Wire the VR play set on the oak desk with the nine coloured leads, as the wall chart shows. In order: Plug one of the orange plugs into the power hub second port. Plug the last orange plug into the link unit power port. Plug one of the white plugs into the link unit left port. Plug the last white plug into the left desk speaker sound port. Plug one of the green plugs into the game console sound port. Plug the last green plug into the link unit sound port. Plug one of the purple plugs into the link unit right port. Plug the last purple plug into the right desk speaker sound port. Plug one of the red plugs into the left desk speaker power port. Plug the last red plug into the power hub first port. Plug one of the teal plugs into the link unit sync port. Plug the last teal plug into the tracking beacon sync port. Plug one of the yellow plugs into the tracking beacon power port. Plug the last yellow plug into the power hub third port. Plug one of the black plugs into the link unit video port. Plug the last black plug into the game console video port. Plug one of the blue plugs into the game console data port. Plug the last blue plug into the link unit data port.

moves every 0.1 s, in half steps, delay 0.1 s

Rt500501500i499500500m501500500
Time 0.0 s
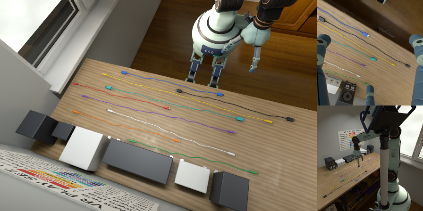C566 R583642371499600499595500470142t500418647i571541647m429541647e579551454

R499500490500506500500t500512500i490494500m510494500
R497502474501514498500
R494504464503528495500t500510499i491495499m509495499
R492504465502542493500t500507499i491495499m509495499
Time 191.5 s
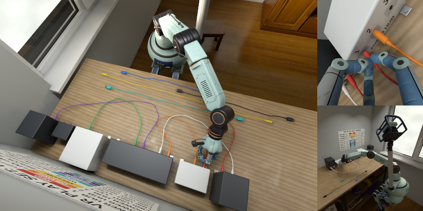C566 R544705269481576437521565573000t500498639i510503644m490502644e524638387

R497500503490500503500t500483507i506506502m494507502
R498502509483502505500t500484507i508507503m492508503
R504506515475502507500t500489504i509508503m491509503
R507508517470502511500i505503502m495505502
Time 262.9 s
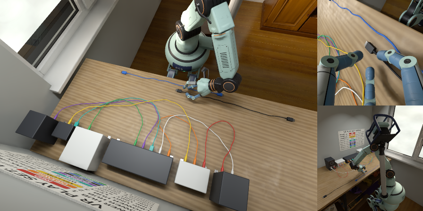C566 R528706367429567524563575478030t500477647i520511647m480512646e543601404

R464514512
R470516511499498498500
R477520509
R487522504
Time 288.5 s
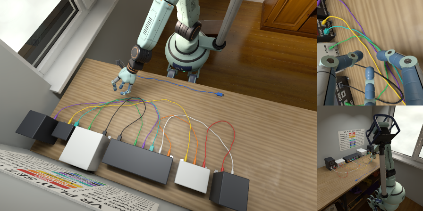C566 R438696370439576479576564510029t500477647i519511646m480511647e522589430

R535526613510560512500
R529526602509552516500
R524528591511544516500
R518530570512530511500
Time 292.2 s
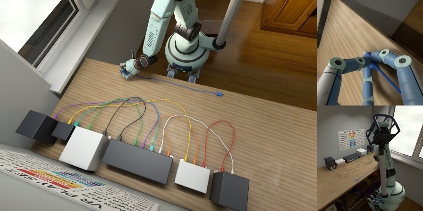C566 R433712406429567521565574482006t500496640i514502644m486502644e512594420

R500484500t500511492i467488474
R500480500t500509494
R500478500i466488474
R499476498m533488474
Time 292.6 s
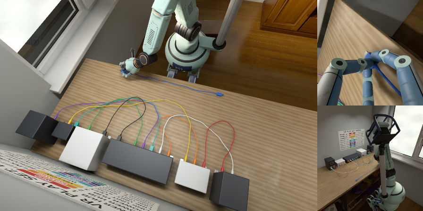C566 R433708407429567521565574482004t500498638i514502644m486502644e515593423

R500478500
R500488500m533489474
R500496500i466489473
hold
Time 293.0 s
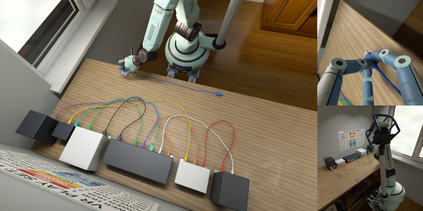C566 R433704406429567521565574482004t500498638i514502644m486502644e517592425

Rm534489474
R500496500t500508495
R499476496495498504500
R496452487489492505500i465489473
R493440467488480503500
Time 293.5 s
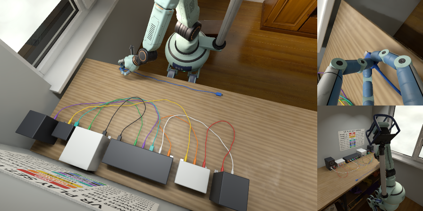C566 R433701406428566519564575481004t500498638i514502644m486502644e520590429

R485438446488468501500i465490473
R479450427491458498500
R475462412495454497500m534490474
R473474406497452497500
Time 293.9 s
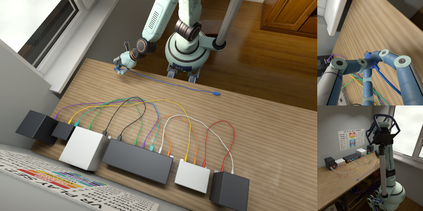C566 R430689392426567495567574493004t500498638i514502644m486502644e525588434

R473484406499452498500t500507496
R475492405501452498500m535490473
R472498404502452499500
R471502398501448502500i464490472
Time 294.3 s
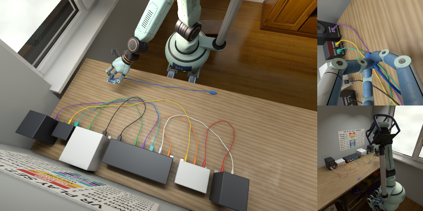C566 R424686371433569471567572517004t500498638i514502644m486502644e519590429

R470508396501446502500
R473510408501452502500
R475512422499458504500t500506496
R475518422498456507500
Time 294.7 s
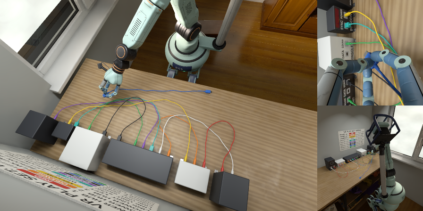C566 R419689350447569451556572541004t500498638i514502644m486502644e508595421

R474526418498454507500m535490472
R472536417498452507500i464490471
R473544420496454507500t500506497
R476546430496460507500t500505497m536490472
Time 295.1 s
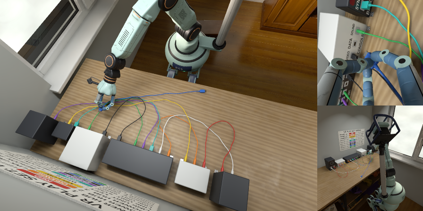C566 R414695332463566435535575556004t500498638i514502644m486502644e494606412

R478544440496466507500i463490471
R484540453495478506500
R487536462496488501500
R493524475
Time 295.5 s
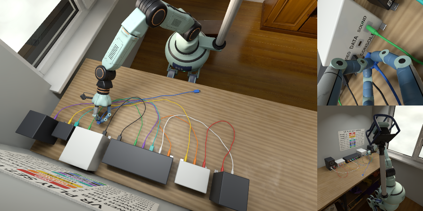C566 R410704320475563427520577560004t500498638i514502644m486502644e485617406

Ri463490470m536490471
Rt500504498
hold
hold
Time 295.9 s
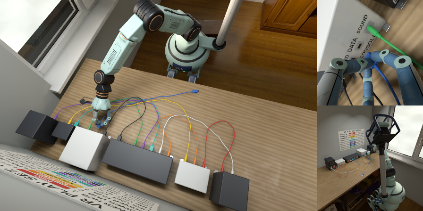C566 R410706318476563426519578560004t500498639i514502644m486502644e484618405

hold
R496500487500498500500
R493500475502494501500
R493502475i462491469
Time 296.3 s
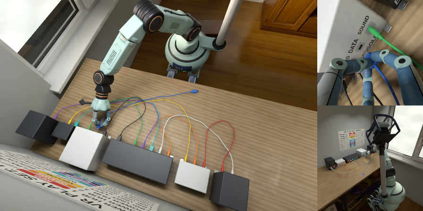C566 R409706315477563426518577561004t500498639i514502644m486502644e483620404

R494500481m537490470
R496500487t500503499
R497500488
R497500490i463491470
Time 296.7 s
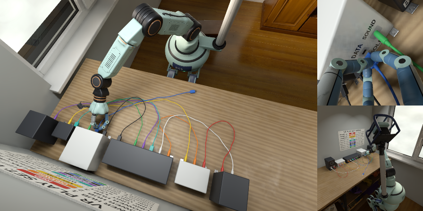C566 R408706312477564426517577561005t500498639i514502644m486502644e482622403

R497500490
hold
Rt500503499m537490471
hold
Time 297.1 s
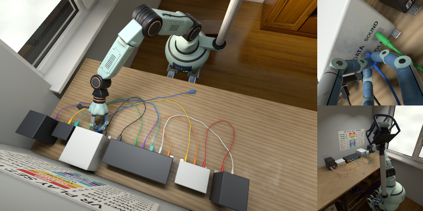C566 R408706311477564426517577561004t500498639i514502644m486502644e482622402

Rt500502499
R498502494
R498502492
R497502488t500502500m537491471
R496502487i463491471
R496502487m536491472
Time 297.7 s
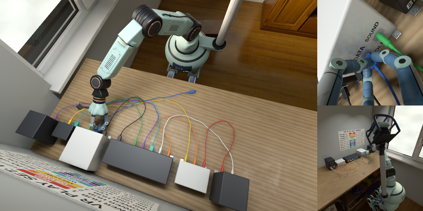C566 R407705311477564426517577561004t500498639i514503644m486502644e482623402

R496504485t500501500
R495504483
R496504485
hold
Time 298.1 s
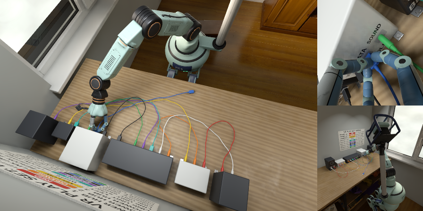C566 R407705310477564426517577562004t500498639i513503644m486503644e481623402

Rm537491471
hold
Ri471489479m529489479
R498502494t500500501i489497495m511497495
R500502500t500499500i501500500m499500500
R501500502t500497500i502502500m498502500
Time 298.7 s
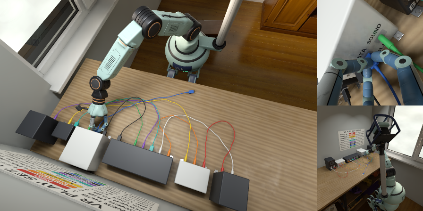C566 R407705310477564426517577561006t500498639i515503645m484503645e482623402

R501498502t500495500i503502500m497503500
R502496506t500487504i504506501m496506501
R504490513t500486506i505508502m496507502
R512476528500496500500t500488506i502505502m499505502
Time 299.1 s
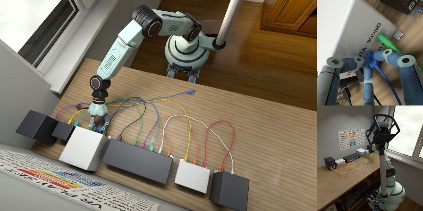C566 R408704311477564426517577561022t500486643i519509645m480508645e482622403

R524462541500490500500t500492503
R545456556500474500500
R566458564502456499500t500497501
R587468562502444499500i500501500
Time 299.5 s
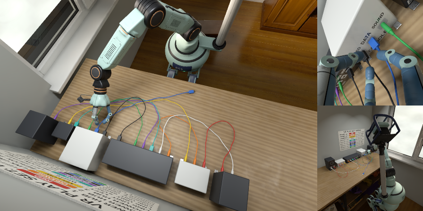C566 R417696322491564424505577564029t500478646i520511647m480511647e486612410

R605478559502438499500
R616486556502436499500
R619494551502434499500
R620498549501434498500
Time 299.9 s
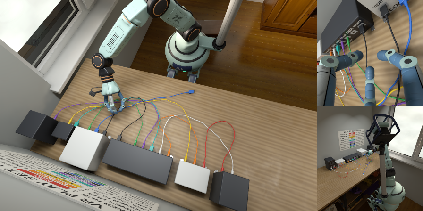C566 R442693334524565428475576560030t500477647i520512647m481511647e491606415

R618498547501436498500
R620498549502434499500
R622498548502434499500
R623500546504434499500
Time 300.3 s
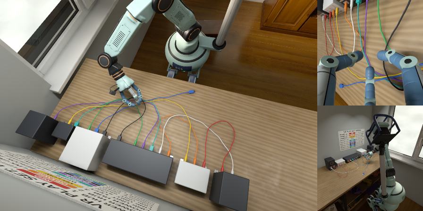C566 R468692345553566447451575544030t500477647i520512647m481511647e496603416

R623498546504434499500
R623500546502434499500
R623500546502434499500
R621506544504436499500
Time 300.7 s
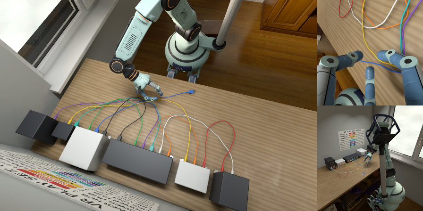C566 R495692356571567478436574517030t500477647i520512647m481511647e504600415

R621514544504436499500
R605530539502446499500
R586544531502456499500
R560554520502472499500
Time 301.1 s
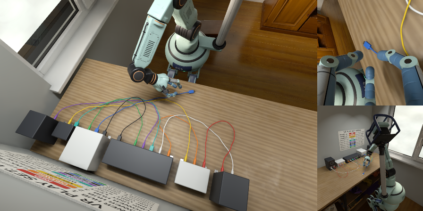C566 R518698365574567508433574492030t500477647i520512647m481511647e511599412

R536552510
R516532506
R505510503
hold
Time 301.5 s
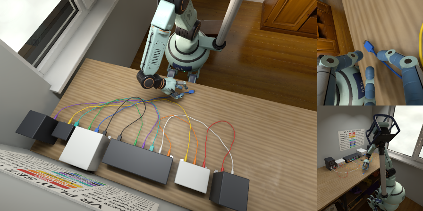C566 R523706367573567512434574489030t500477647i520512647m481511647e510601409

hold
R511502503
R526504505
R536508508500502500500
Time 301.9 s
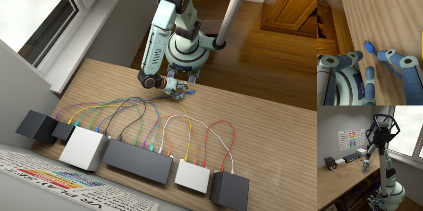C566 R526706367573567512434574489030t500477647i520512647m481511647e511600409

R538512510
R536516508500502500500
R531520506
R524522504
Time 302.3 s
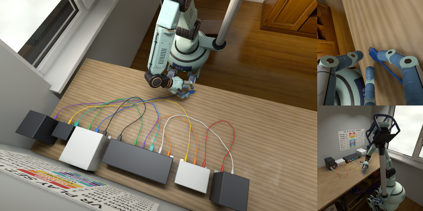C566 R533710369573567511434574490030t500477647i520512647m481511647e514600409

R516522504
R507518502
R502514501
R500508500
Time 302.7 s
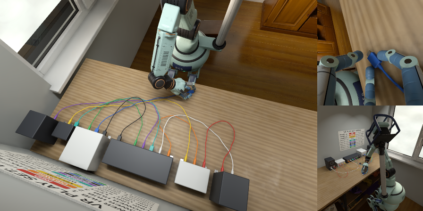C566 R535713369574567511434574490029t500477647i520510646m481510646e513601407

Rm499501500
hold
Ri500503501m499503501
Rt500505500i496500501m504500501
hold
Rt500505500i495499500m505499500
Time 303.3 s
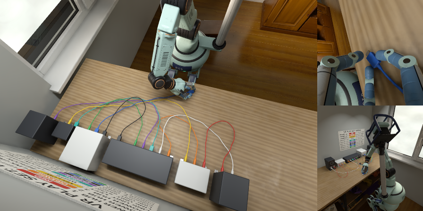C566 R535714369573567511434574490023t500481647i518508647m483508647e513601407

Rt500503499i495499498m505499498
Rt500509496i487495494m512494494
Rt500514492i480491488m520490488
Rt500512493i480491488
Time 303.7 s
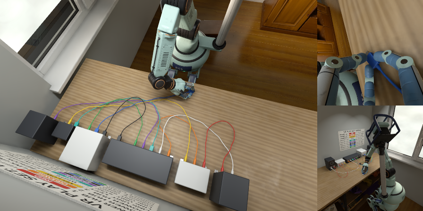C566 R535714369573567511434574490011t500490642i515504645m485504645e513601407

Rt500506497i482493490
Rt500499501i484497492m516497492
R500496500
R500492500t500502499i480496489m520495489
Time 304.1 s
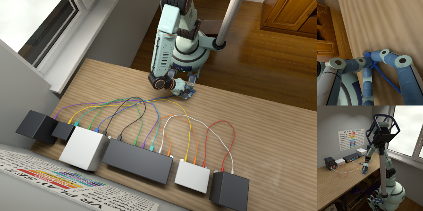C566 R535714369573567511434574490008t500494640i515502644m485502644e513601407

R500490500t500511493i470490479m530490479
R500492500t500513491i467488475m533488475
R500488500i467488475
R500484500m533488474
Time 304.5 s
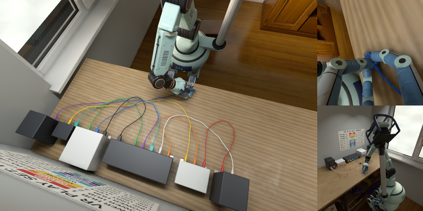C566 R535711369573567511434574490005t500497638i514501644m486501644e514600409

R500480500t500509494i467488475
R500478500m534488474
R500476500
R500480500i466489475m534489474
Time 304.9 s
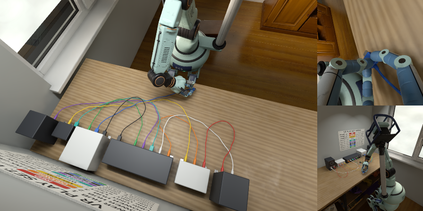C566 R535707369573567511434574490005t500498638i514501644m486501644e515598411

R500488500
hold
Ri466489474
R500500500i466490474
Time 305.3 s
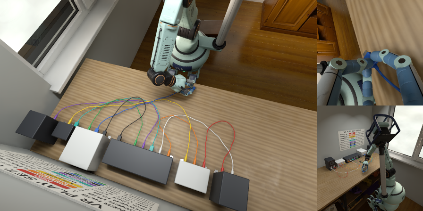C566 R535705369573567511434574490004t500498638i514501644m486501644e516598412

R500496500t500508495
R498476499500504500500m534490473
R490454495500508500500
R480442489500518500500m535490473
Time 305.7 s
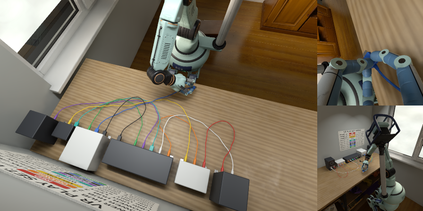C566 R534700369574567509433574492004t500498638i514501644m486501644e517595416

R470442482500532500500i465490473
R457446473499540498500
R444450466499544498500
R434460459499546498500
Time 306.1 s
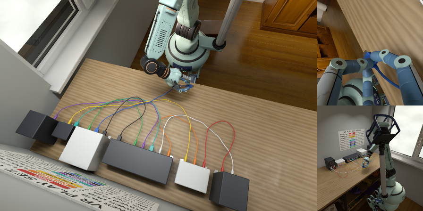C566 R525688363574567488434575510004t500498638i514501644m486501644e519591424

R432470457500546500500t500507496
R431478455500546500500i465491473
R428482454498546501500
R428488454498546501500
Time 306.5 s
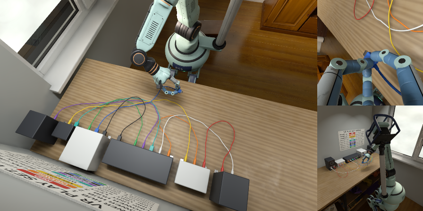C566 R510683352566566464442575532004t500498638i514502644m486501644e518591426

R427492455500548500500
R428496454500548500500m536490472
R430500453498546501500i464490472
R430506453498546501500
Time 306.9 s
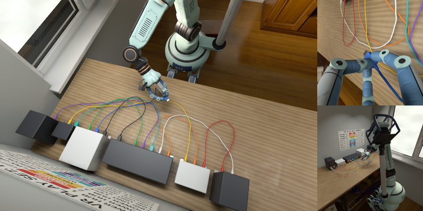C566 R494681342549566443457575549004t500498638i514502644m486501644e516592425

R428510454500546500500t500506497
R430514453500546500500
R430518452498548501500
R432524451498548501500
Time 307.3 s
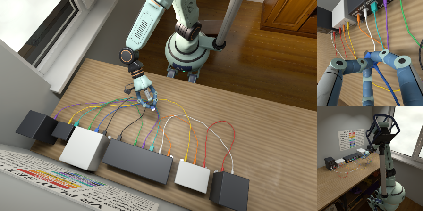C566 R478684331528565429476576560004t500498638i514502644m486501644e513593423

R434528450500548500500m536490471
R440534451501548502500
R444540450501548502500
R450544448500546500500
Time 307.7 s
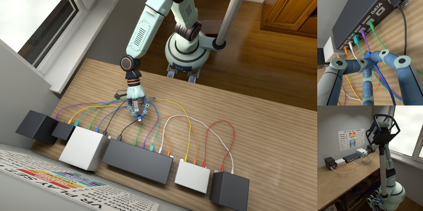C566 R463690320502565424499576565004t500498638i514502644m486501644e510597417

R453548445500546500500
R465550450501538502500
R474548453501530502500t500505498i463490471m537491471
R480542460501516502500
